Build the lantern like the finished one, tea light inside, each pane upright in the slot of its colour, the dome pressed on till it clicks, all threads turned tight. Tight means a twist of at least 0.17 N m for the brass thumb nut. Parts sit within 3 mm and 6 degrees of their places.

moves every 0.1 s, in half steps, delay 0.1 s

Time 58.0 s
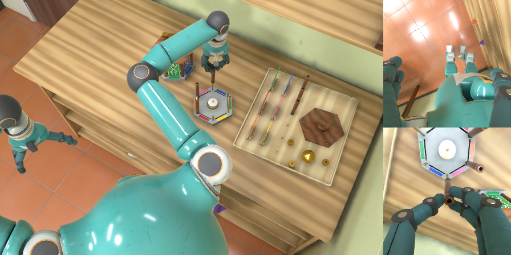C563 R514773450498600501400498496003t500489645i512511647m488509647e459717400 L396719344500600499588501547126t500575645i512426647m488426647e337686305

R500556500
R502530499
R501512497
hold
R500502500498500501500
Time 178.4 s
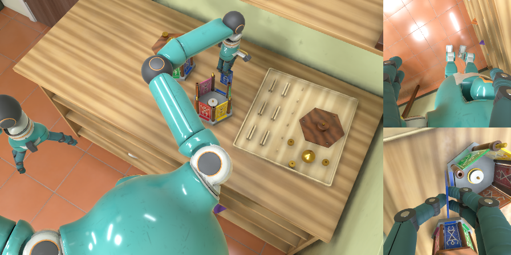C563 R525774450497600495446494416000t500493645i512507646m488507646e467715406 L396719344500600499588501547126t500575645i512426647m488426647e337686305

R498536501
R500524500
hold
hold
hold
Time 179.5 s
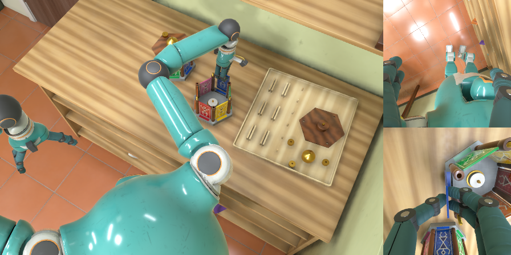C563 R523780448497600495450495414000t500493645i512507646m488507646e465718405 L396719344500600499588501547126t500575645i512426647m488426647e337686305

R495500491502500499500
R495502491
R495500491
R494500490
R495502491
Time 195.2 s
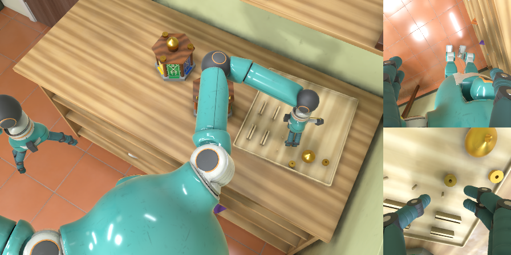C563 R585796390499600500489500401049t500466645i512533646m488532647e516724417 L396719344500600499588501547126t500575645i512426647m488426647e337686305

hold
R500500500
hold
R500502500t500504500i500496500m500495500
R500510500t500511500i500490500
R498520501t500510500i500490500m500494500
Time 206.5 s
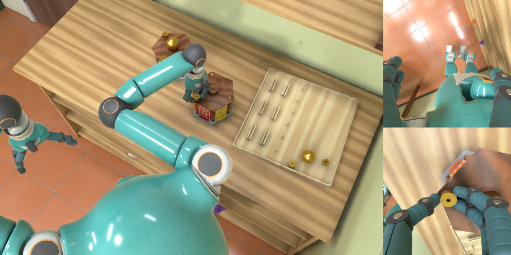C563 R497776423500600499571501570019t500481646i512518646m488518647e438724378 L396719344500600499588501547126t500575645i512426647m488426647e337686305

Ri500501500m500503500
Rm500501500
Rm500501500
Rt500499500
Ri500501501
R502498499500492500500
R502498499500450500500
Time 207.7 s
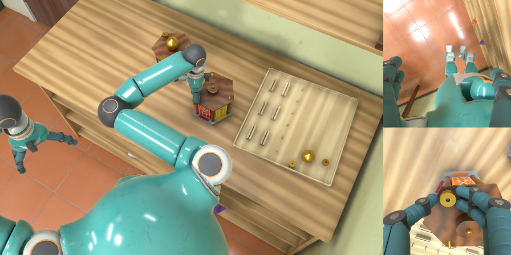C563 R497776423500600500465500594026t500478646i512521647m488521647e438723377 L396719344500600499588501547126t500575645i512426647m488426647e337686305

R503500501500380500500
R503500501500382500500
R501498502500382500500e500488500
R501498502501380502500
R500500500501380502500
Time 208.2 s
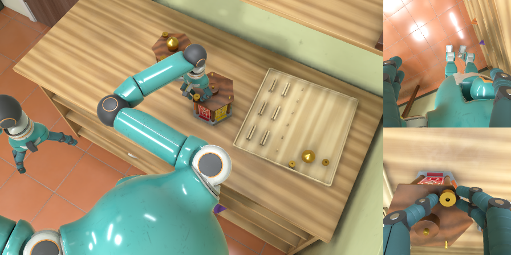C563 R498775423499600500401499511026t500478646i512521647m488521647e438720378 L396719344500600499588501547126t500575645i512426647m488426647e337686305

R500502500502380499500e502492499
R498500501502380499500
R499498503500380500500
R501500502500380500500e504490502
R500502500500380500500
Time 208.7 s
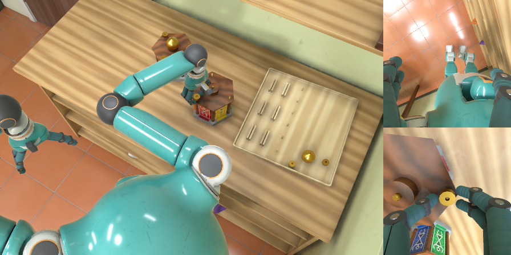C563 R497776423499600500438500422026t500478646i512521647m488521647e438718378 L396719344500600499588501547126t500575645i512426647m488426647e337686305

R498500501501380502500
R498502501500380500500e500490500
R498498501503380501500
R498500501503380501500
R499500498502380499500e501488497
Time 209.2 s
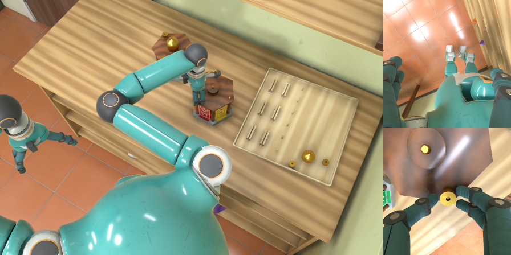C563 R497776424498600500553501415026t500478646i512521647m488521647e439715378 L396719344500600499588501547126t500575645i512426647m488426647e337685305

R499500498500380500500
R499500498500382500500
R500500500500380500500
R499500498500380500500e501486497
R499500498501388502500
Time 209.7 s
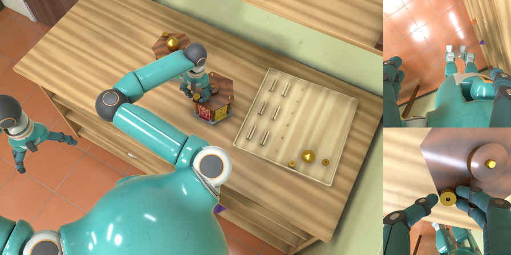C563 R497776423499600499600501499026t500478646i512521647m488521647e439712377 L396719344500600499588501547126t500575645i512426647m488426647e337686305

R500500500501430502500
R500502500500474500500
hold
R500500500
Rt500506500i500495500m500495500
Ri500494500
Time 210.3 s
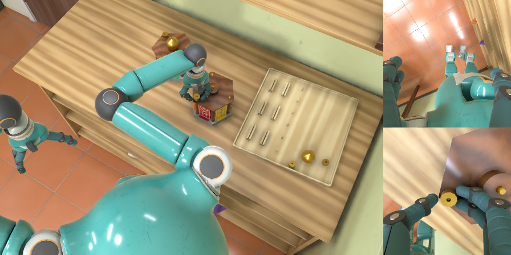C563 R497776423499600499595501530026t500478646i512521647m488521647e439711377 L396719344500600499588501547126t500575645i512426647m488426647e337686305

Rt500506500i500494500m500494500
Rt500504498i500497499m500497499
Rt500507497i500495498m500495498
Rt500511495i500492497m500492497
R500500500500508500500i500492497m500492497
R500500500500546500500t500512496i500492497m500491497
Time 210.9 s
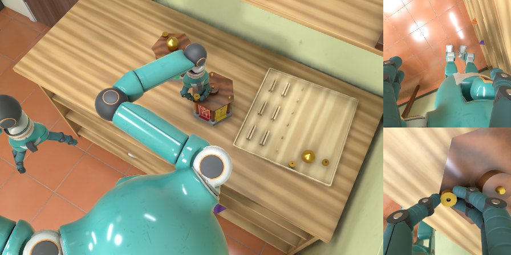C563 R497776423499600499596501528016t500483645i512516647m488517647e439712377 L396719344500600499588501547126t500575645i512426647m488426647e337686305

R501500502500586500500t500511496i500492497
R501500502500606500500e498506501
R500500500499610498500
R500500500499612498500
R501500502500612500500
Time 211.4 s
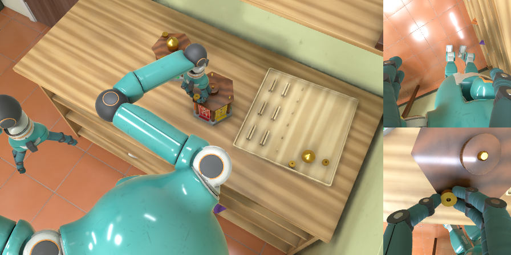C563 R497776424499600499580500440015t500484645i512515646m488516646e439714378 L396719344500600499588501547126t500575645i512426647m488426647e337686305

R502500499500612500500e501506502
R502500499498612501500
R502500499498612501500
R502500499499612498500
R501500497499610498500e498506497
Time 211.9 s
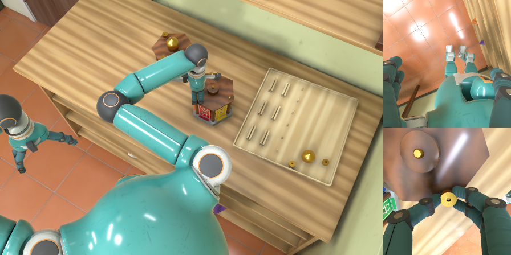C563 R497776424499600500478500402014t500484645i512515646m488516646e438717378 L396719344500600499588501547126t500575645i512426647m488426647e337686305

R501500497500612500500
R501500497498612501500
R499500498498612501500
R499500498500610500500
R498500497499610498500e498502497
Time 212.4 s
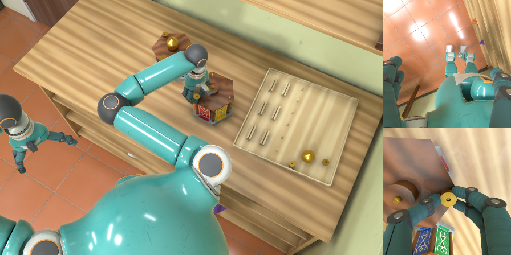C563 R498776423499600501409500459014t500484645i512515646m488516646e438720378 L396719344500600499588501547126t500575645i512426647m488426647e337685305

R498500497498612501500
R499500498498612501500
R497500499500612500500
R496500498499612498500
R497500499498612501500e500502500
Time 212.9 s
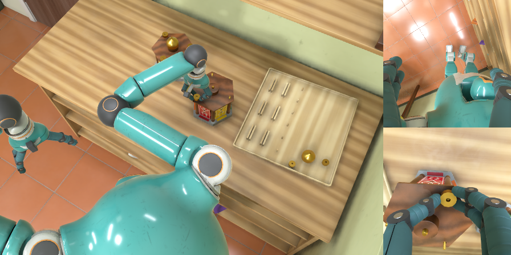C563 R498776423500600500419500558014t500484645i512515646m488516646e438722377 L396719344500600499588501547126t500575645i512426647m488426647e337686305

R497500499498610501500
R497500499500610500500
R497500499500610500500
R497500499500612500500e500502500
R498500501500612500500
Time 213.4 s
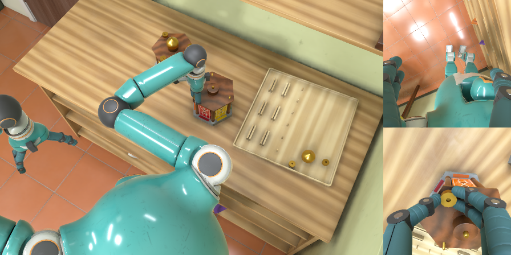C563 R497776423500600499509501600014t500484645i512515646m488516646e438723377 L396719344500600499588501547126t500575645i512426647m488426647e337685305

R498500501500610500500
R498500501500602500500
R498500501498566501500
R498500501498524501500
R500500500500504500500
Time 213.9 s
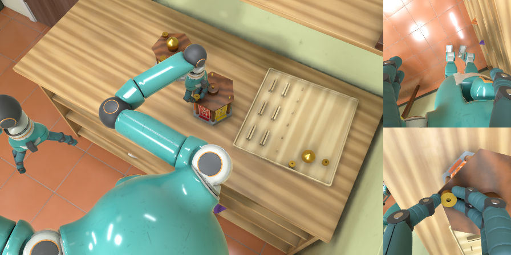C563 R497776423499600499571501570014t500484645i512515646m488516646e438724378 L396719344500600499588501547126t500575645i512426647m488426647e337685305

hold
Rt500508497i500496499m500494498
Rt500503499i500498499m500498499
R500498500t500499500i500501500m500501500
Rt500498500i500502500m500502500
Rt500497500i500503500m500503500
Rt500497500i500503500m500503500
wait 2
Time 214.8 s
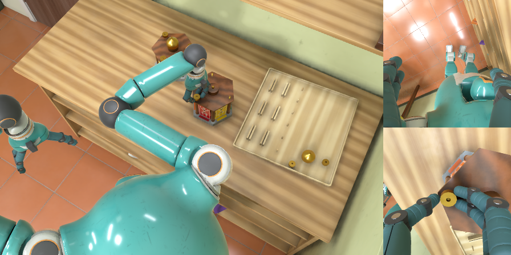C563 R497776423499600499571501571023t500479646i512519646m488520647e438724378 L396719344500600499588501547126t500575645i512426647m488426647e337685305

Rt500499500i500501500
Ri500501500
R500500500500492500500
R500500500500450500500e499490498
R500498500500406500500
R500498500502386499500
R502500499502380499500e499492498
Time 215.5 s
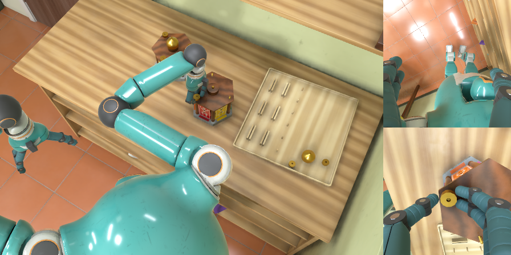C563 R497776423500600499521501598024t500479646i512520647m488520647e438723377 L396719344500600499588501547126t500575645i512426647m488426647e337685305

R502500499500380500500
R503500501500380500500
R501500502501380502500e501492502
R501500502501380502500
R501498502500382500500
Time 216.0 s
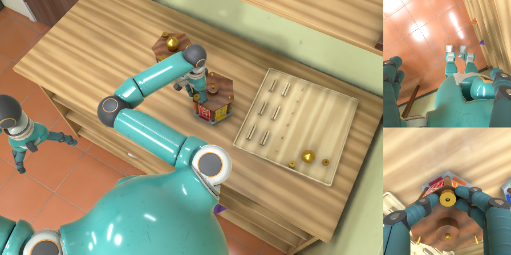C563 R497776423500600500429500570024t500479646i512520647m488520647e438721378 L396719344500600499588501547126t500575645i512426647m488426647e337686305

R503500501502380499500e502490499
R500500500502380499500
R500500500500380500500
R500502500500378500500e501490502
R499500503500382500500
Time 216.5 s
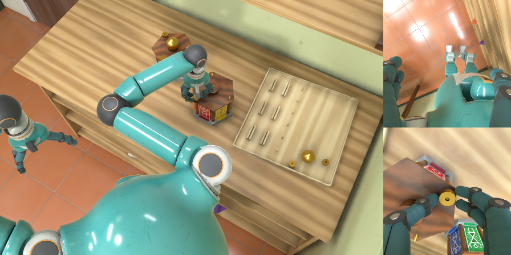C563 R498776423499600500410500456024t500479646i512520647m488520647e438719378 L396719344500600499588501547126t500575645i512426647m488426647e337686305

R499498503500380500500
R498500501500380500500e499490498
R498500501501380502500
R498500501501382502500
R498500501502380499500e501488497
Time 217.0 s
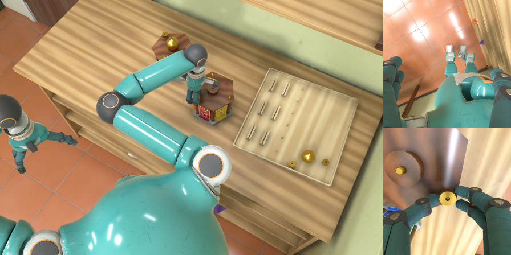C563 R497776424498600500489500401024t500479646i512520647m488520647e439716378 L396719344500600499588501547126t500575645i512426647m488426647e337686305

R499500498502380499500
R499500498501380502500
R500500500500380500500
R498500501500380500500e501486497
R499500498500380500500
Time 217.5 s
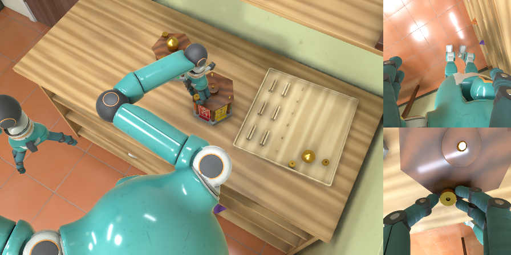C563 R497776424499600499584500446024t500479646i512520647m488520647e439714378 L396719344500600499588501547126t500575645i512426647m488426647e337685305

R499500498501380502500
R499502498501390502500
R500502500502430499500
R500500500502474499500
R500500500500496500500
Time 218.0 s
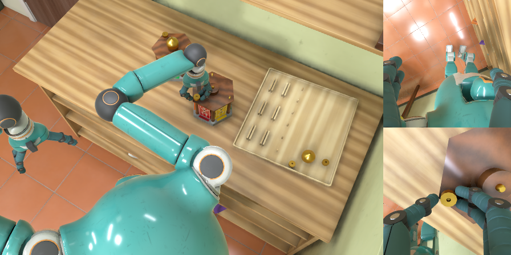C563 R497776423500600499596501530024t500479646i512520647m488520647e439712377 L396719344500600499588501547126t500575645i512426647m488426647e337685305

hold
Rt500505500i500496500m500496500
Ri500495500m500495500
Rt500505500m500495500
Rt500502499i500499499m500499499
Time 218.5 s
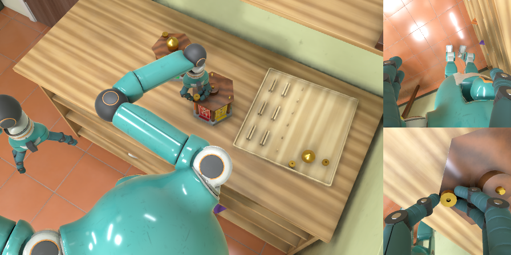C563 R497776423499600499595501530018t500482646i512517647m488517647e439712377 L396719344500600499588501547126t500575645i512426647m488426647e337685305

Rt500506497i500496498m500496498
Rt500510495i500493497m500493497
R500500500500508500500t500510496
R500500500500546500500i500493498m500492498e501496502
R500498500500586500500t500510497
R500498500500606500500
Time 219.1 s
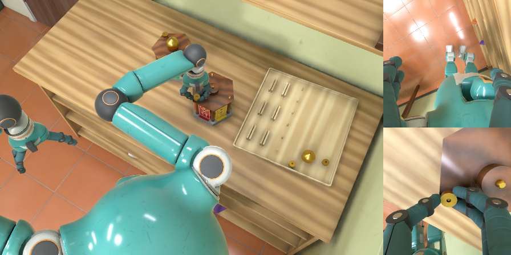C563 R497776423499600500599501487016t500483645i512516646m488517646e439712377 L396719344500600499588501547126t500575645i512426647m488426647e337686306

R500500500500612500500
R502500499498612501500m500492497
R502500499498610501500e502504503
R502500499500612500500
R502500499499612498500
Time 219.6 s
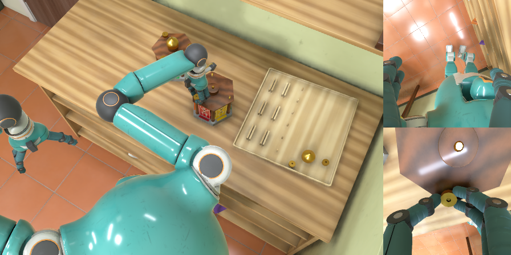C563 R497776424499600500539501408016t500483645i512516646m488516646e439715378 L396719344500600499588501547126t500575645i512426647m488426647e337686305

R499500498497612499500
R499500498498612501500e500506500
R499500498500612500500
R499500498500610500500
R499500498500610500500
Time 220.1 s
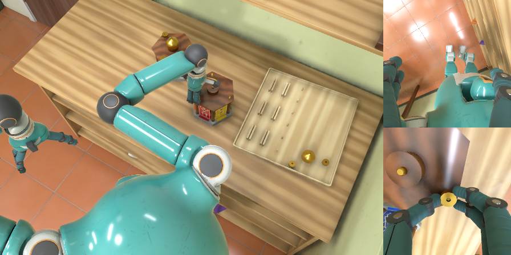C563 R498776424499600501441500419016t500483645i512516646m488516646e438718378 L396719344500600499588501547126t500575645i512426647m488426647e337685305

R499500498498610501500e497502499
R499500498498612501500
R497500499500610500500
R497500499500612500500
R497500499500612500500e499504498
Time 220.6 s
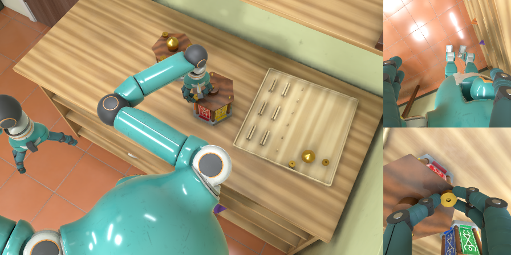C563 R498776423500600501400500500016t500483646i512516646m488516646e438720378 L396719344500600499588501547126t500575645i512426647m488426647e337686305

R497500499500612500500
R497500499500612500500
R498500501498610501500
R498500501498610501500e501502502
R498500501500610500500
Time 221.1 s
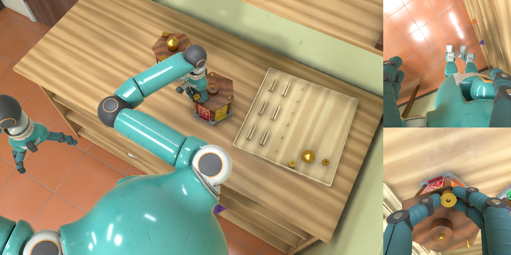C563 R497776423500600499458500591016t500483646i512516646m488516646e438722378 L396719344500600499588501547126t500575645i512426647m488426647e337686305

R498500501500610500500
R498500501500612500500e500504500
R498500501500612500500
R498500501500610500500
R498500501499604498500
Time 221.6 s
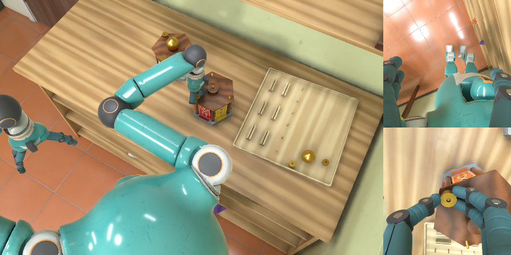C563 R497776423499600500548501588016t500483645i512516646m488516646e438724378 L396719344500600499588501547126t500575645i512426647m488426647e337685305

R500500500499566498500
R500500500500524500500
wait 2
Rt500505498i500497499m500496499
Rt500499500i500499500m500499500
Rt500498500i500501500m500502500
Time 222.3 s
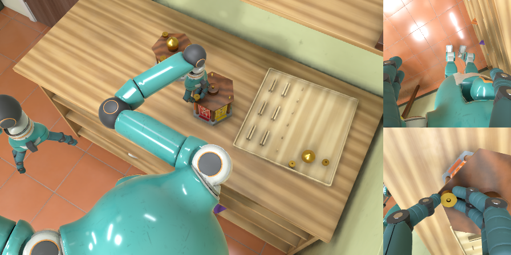C563 R497776423500600499571501570018t500481646i512517646m488517647e438724378 L396719344500600499588501547126t500575645i512426647m488426647e337685305

Rt500497500i500503500m500503500
Ri500503500m500503500
hold
Rt500498500m500501500
Ri500501500
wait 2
R500500500500474500500e501490502
R500500500500426500500
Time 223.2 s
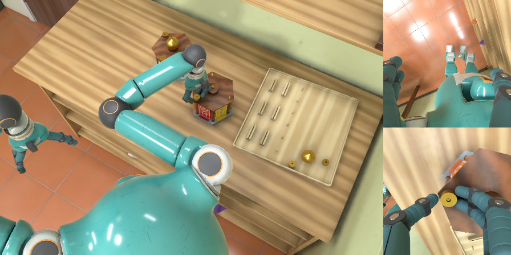C563 R497776423500600499560501580025t500478646i512520646m488520647e438724378 L396719344500600499588501547126t500575645i512426647m488426647e337686305

R502498499500392500500
R502498499501382502500e500492500
R503500501501382502500
R503500501500380500500
R501500502502380499500e498490497
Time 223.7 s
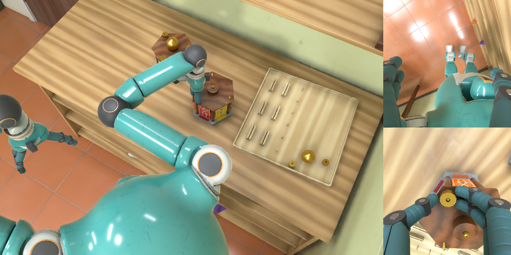C563 R497776423500600500455500589025t500478646i512520646m488520647e438722378 L396719344500600499588501547126t500575645i512426647m488426647e337686305

R500500500500380500500
R502498499500380500500
R501500502500380500500e504492502
R501500502501382502500
R501500502501380502500
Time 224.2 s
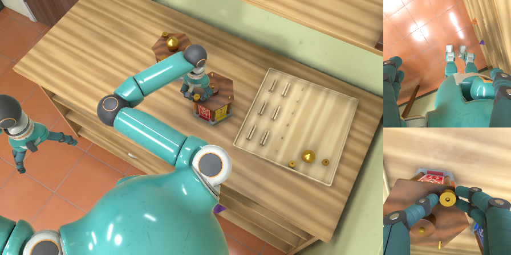C563 R498776423499600500400499500025t500478646i512520646m488520647e438720378 L396719344500600499588501547126t500575645i512426647m488426647e337685305

R500502500502380499500e499492498
R498500501502380499500
R498498501500380500500
R499500503500380500500e503488501
R499500503500380500500
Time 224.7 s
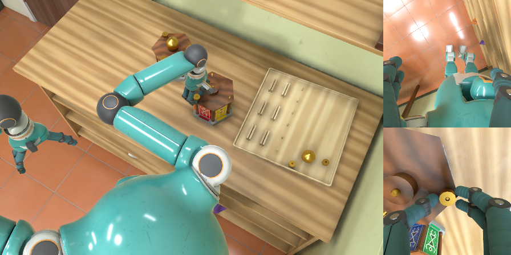C563 R497776424499600500447500415025t500478646i512520646m488520647e438717378 L396719344500600499588501547126t500575645i512426647m488426647e337685305

R498500501500382500500
R499502498500382500500
R500500500503380501500e500486500
R498500501501380502500
R497500499500382500500
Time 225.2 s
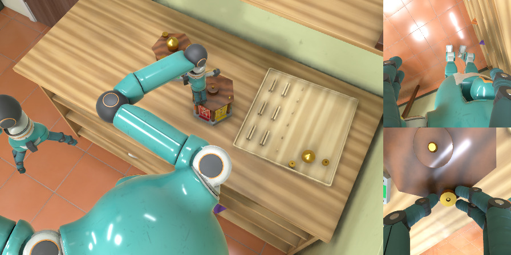C563 R497776424499600499562500421025t500478646i512520646m488520647e439715378 L396719344500600499588501547126t500575645i512426647m488426647e337686306

R499498498502380499500e503488498
R499500498501378502500
R499500498501380502500
R499502498500380500500e502490499
R500500500502408499500
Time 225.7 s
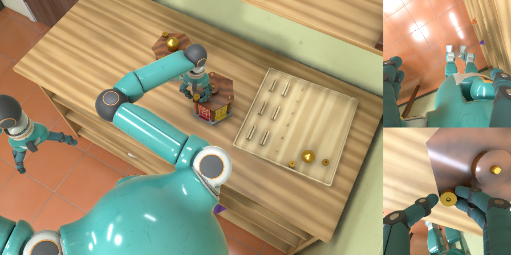C563 R497776423499600499598501519025t500478646i512520646m488520647e439712377 L396719344500600499588501547126t500575645i512426647m488426647e337686305

R500500500502456499500
R500500500500488500500
hold
hold
Rt500505500i500495500m500495500
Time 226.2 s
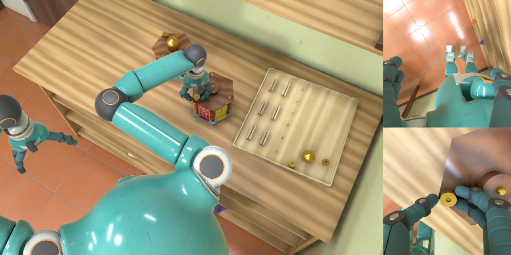C563 R497776423499600499595501530023t500479646i512519646m488520647e439712377 L396719344500600499588501547126t500575645i512426647m488426647e337686305

hold
Rt500505500m500495500
Rt500502499i500499499m500499499
Rt500505498i500497499m500497499
Rt500507497i500495498m500495498
R500500500500524500500
R500500500500568500500t500508497i500495498m500493498
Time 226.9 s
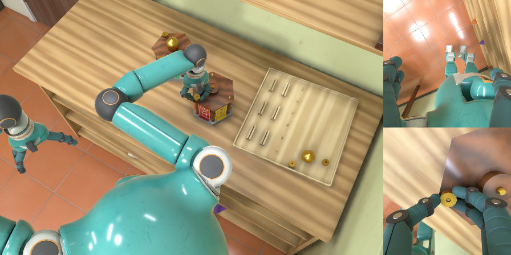C563 R497776423499600499597501523015t500483645i512515646m488516646e439712377 L396719344500600499588501547126t500575645i512426647m488426647e337686305

R500500500500600500500
R501500502500610500500t500506498i500496499m500494498e501506502
R501500502498612501500
R500500500498612501500
R500500500499612498500
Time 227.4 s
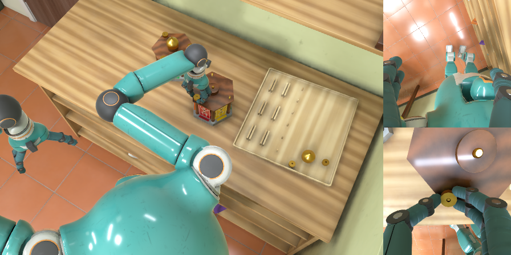C563 R497776424499600500566501425015t500483645i512515646m488516646e439715378 L396719344500600499588501547126t500575645i512426647m488426647e337685305

R500500500499612498500
R500500500500610500500e501502502
R502500499500612500500
R500500500500612500500t500508497i500495498
R499500498498612501500t500507498i500496499
